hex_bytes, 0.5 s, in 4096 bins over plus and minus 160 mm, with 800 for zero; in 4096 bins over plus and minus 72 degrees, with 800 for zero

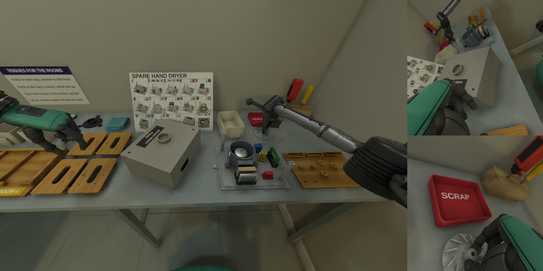R 327 455 557, 0 100 0, 68 0 73, 4, tips 16 33 124, 15 61 125, 7 45 63, -10 42 56, -22 42 51. L -378 286 264, 1 100 -1, -95 1 -30, 26, tips 15 -19 124, 15 -75 125, 7 -43 74, -10 -40 66, -21 -39 59. Base. Camera 480, 0 66 75, 100 0 0

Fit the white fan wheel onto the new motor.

804760449800800800FFF800800800800800800800800800800800800800800800800800800800800800BB6800800800800800800800800800800800800800800800800800800
